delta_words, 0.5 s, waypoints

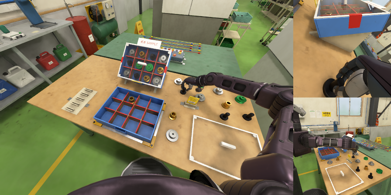R 259 489 457, -6 99 9, -55 -11 83, 13, tips 13 26 104, 20 52 105, 5 52 105, -8 34 48, -18 34 43. Base. Head 0 52. Camera 530, 0 79 62, 100 0 0

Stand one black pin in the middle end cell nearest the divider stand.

R left 17 up 65 near 8 close 13t501513496i499494498m499493497r499501499l500500500 B500500500 E500499
